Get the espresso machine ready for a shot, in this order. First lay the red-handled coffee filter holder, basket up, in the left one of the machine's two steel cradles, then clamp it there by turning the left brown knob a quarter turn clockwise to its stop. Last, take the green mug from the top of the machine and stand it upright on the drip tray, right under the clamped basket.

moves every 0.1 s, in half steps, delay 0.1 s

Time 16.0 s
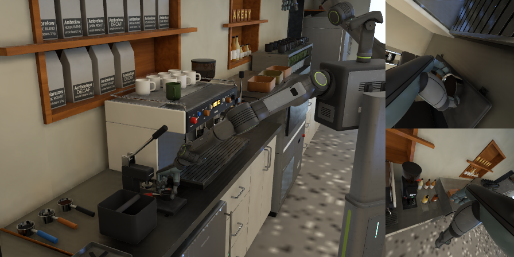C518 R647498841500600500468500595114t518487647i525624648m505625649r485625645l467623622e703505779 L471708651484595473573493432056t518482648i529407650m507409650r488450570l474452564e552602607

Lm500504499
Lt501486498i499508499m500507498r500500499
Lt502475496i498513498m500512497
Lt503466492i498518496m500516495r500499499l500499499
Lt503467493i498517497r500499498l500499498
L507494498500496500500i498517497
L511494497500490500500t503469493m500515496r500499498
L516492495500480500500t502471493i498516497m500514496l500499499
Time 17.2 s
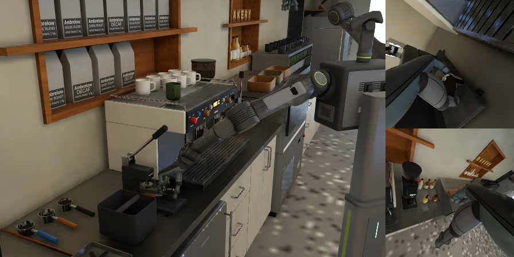C518 R647498841500600500468500595114t518487647i525624648m505625649r485625645l467623622e703505779 L474707650490595471585493448054t518481648i528408649m507410649r488449567l474450561e552599607

L526492485500440500500t502475495
L524492482500434500500t502476496
L522492482500432500500t502477496i498514498
L520494483497432501500
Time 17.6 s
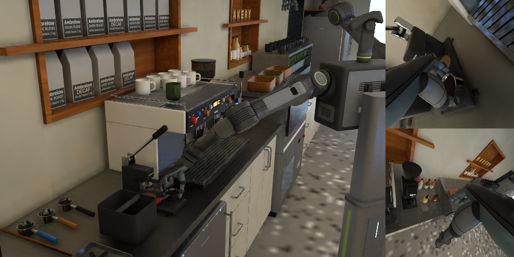C518 R647498841500600500468500595114t518487647i525624648m505625649r485625645l467623622e703505779 L478707647500595470597493478054t518481648i529408649m507410650r488449567l474450561e551600607

L516494482498432499500
L512496483498432499500t503477496i498513498
L510496482498432499500
L509496484498432499500
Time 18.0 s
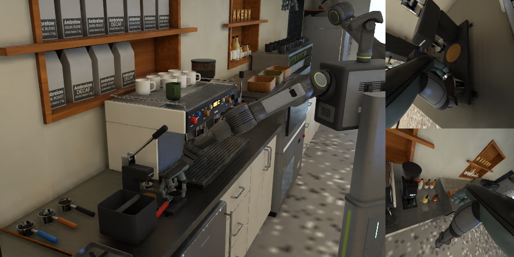C518 R647498841500600500468500595114t518487647i525624648m505625649r485625645l467623622e703505779 L481707644514595473597493524054t518481648i529408649m507410650r488449567l474450561e550606612

L505494483498432499500
L502494486498432499500
L502496488498432499500
L501494490500430500500
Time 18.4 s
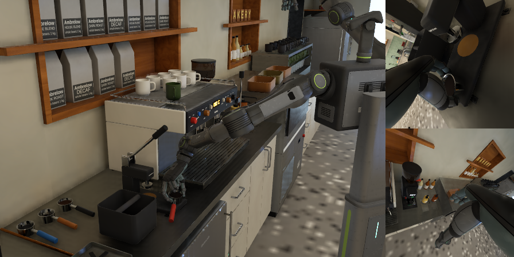C518 R647498841500600500468500595114t518487647i525624648m505625649r485625645l467623622e703505780 L482707642524595481578493562054t519481648i529408649m507410650r488449567l474450561e548612618

L500494492506432502500
L500492494509432505500
L499490496513432506500
L499490497512434508500
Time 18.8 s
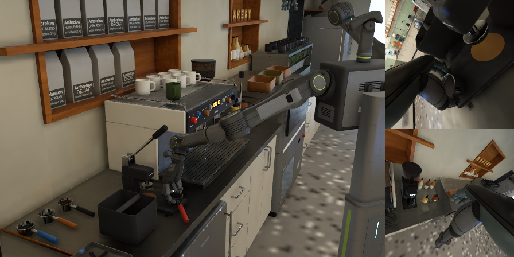C518 R647498841500600500468500595114t518487647i525624648m505625649r485625645l467623622e703505780 L482707641528596496546490588054t519481648i529408649m507410650r488449567l474450561e546614624

L499490502512438508500
L501494504510444509500
L500494506508452509500
L502496507506462508500
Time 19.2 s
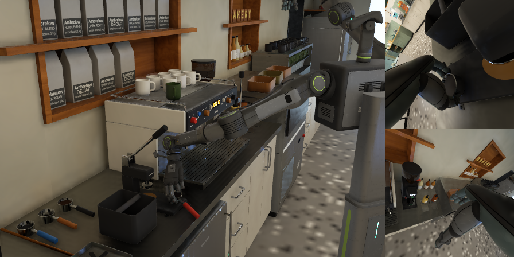C518 R647498841500600500468500595114t518487647i525624648m505625649r485625645l467623622e703505780 L481706643521597513511485598054t519481648i529408649m507411649r488449567l474450561e544614627

L502496507505470506500
L503496505505480506500
hold
hold
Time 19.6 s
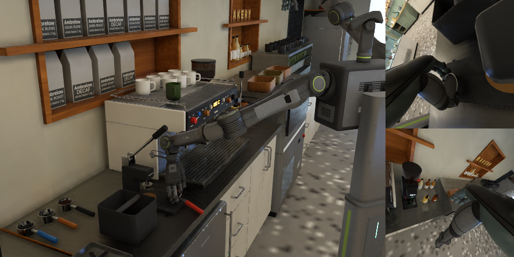C518 R647498841500600500468500595114t518487647i525624648m505625649r485625645l467623622e703505779 L481707644515597518495482598053t519481648i529408649m507411649r488449567l474450561e544614628

hold
L503494499500500500500
hold
L503496499t501487498i498508499m500506498
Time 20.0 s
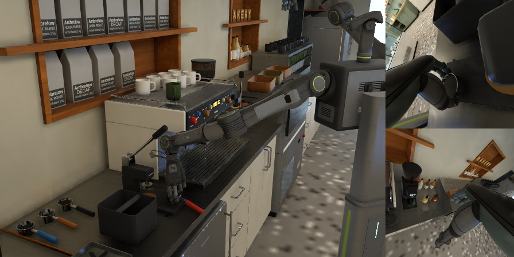C518 R647498841500600500468500595114t518487647i525624648m505625649r485625645l467623622e703505779 L480706644515597518494482598053t519481648i529408649m507411649r488449567l474450561e544614628

L504498499t500499500i500501500m500501500
Lt500501500i500499500m500499500
L504496499
Lt501500500i500499500m500499500
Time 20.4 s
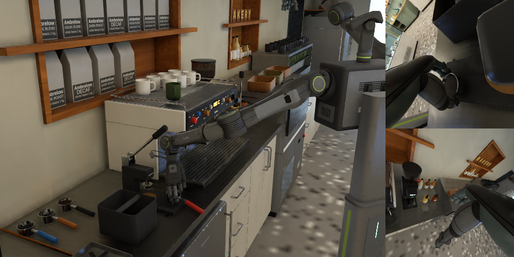C518 R647498841500600500468500595114t518487647i525624648m505625649r485625645l467623622e703505779 L481707644515597518494482598057t519483648i529406649m507409649r488449567l474450561e544614628

Lt500501500i500499500m500499500
Lt500504500i500496500m500496500
Lt499507500i500493500m500491500r500501502l501502503
Lt499509500i499491500m500489500r500503508l500502503
Lt499509500i499490500m500489500r500501506l500501505
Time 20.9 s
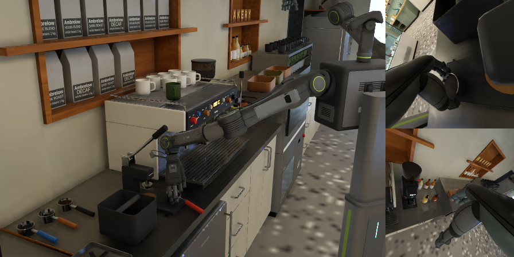C518 R647498841500600500468500595114t518487647i525624648m505625649r485625645l467623622e703505779 L481707644515597518494482598069t519489648i529400650m507402649r488450569l474451562e544614628

Lm500492500r500501503l500501503
Lr500500502l502503504
Lr500500502l501502504
Lr500500502l501501503
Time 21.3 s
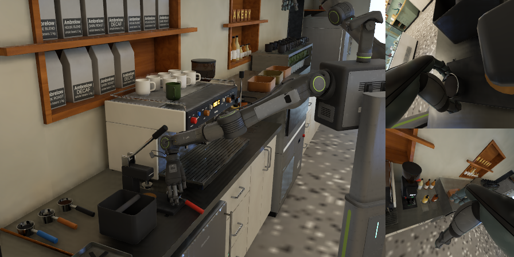C518 R647498841500600500468500595114t518487647i525624648m505625649r485625645l467623622e703505779 L481707644515597519494482598085t518496648i528392650m507393649r488451575l475454568e544614628

L503488497499502504500r500500502
L506472495497504510500r500500502l500499502
L510456495494510519500t500497500i500502500m500503500r500501502
L519452491489516528500t500494500i500505500m500507500r500501502
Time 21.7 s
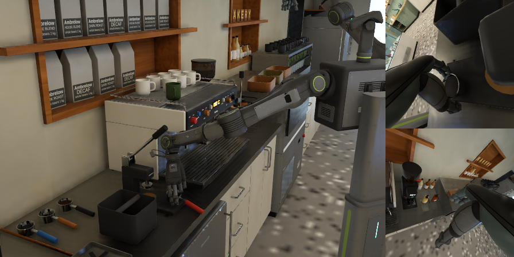C518 R647498841500600500468500595114t518487647i525624648m505625649r485625645l467623622e703505779 L480704644512598517496483599086t518496648i528392650m507393649r488451577l475454571e544609624

L528458490486522538500t500491500i500508500m500509500
L539472489485526543500t500490500i500510500m500510500
L543484488483528547500t500490500i500511500m500510500
L545492489483530549500t500490500i500511500m500511500
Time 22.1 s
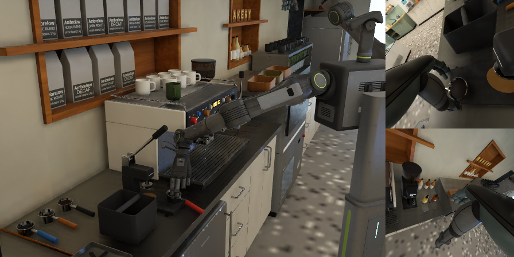C518 R647498841500600500468500595114t518487647i525624648m505625649r485625645l467623622e703505779 L484698642490599508513493599064t518486648i528402650m507404649r488452579l475453571e547597614

L544494486484530552500t500491500i500510500m500511500
L542496486484528552500t500491500i500510500m500511500
L541496481485528550500t500490500i500506500m500505500
L539496481485526550500t500497500i500506500m500504500
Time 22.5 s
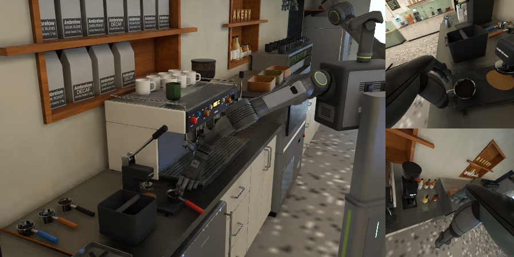C518 R647498841500600500468500595114t518487647i525624648m505625649r485625645l467623622e703505779 L490697639461592502530510595039t518474648i528416650m507418649r488452579l475453571e555602604

L538498478483526549500t500496500
L536498478483526549500t500498499i500503499m500503499r500500499l500500499
L537500476483526547500t500492499i500504499m500504499r500500497l500500497
L537500476485524548500t500499500i500499500m501500500r499500500l501500500
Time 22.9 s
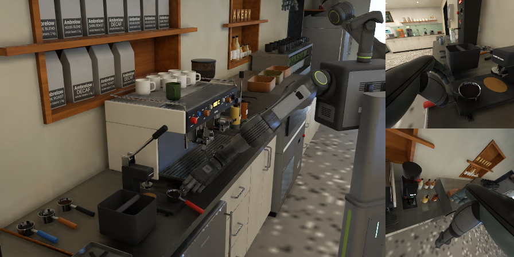C518 R647498841500600500468500595114t518487647i525624648m505625649r485625645l467623622e703505779 L494696636440580502539527588031t518469648i528421649m507421649r488452579l474453571e566614596

L534502477486524546500i500499500m500498500r500500501
L532502478485520541500
L525502480488516532500m500499500
L519502485490512524500
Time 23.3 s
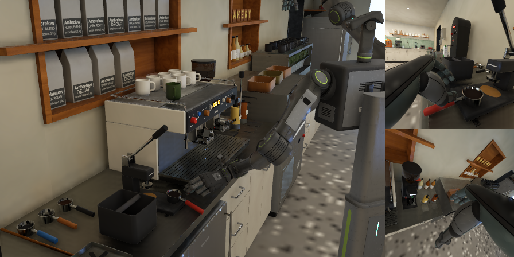C518 R647498841500600500468500595114t518487647i525624648m505625649r485625645l467623622e703505779 L499695633420559507541547578029t518468648i528421649m507420649r488452578l475453571e587630589

hold
hold
hold
hold
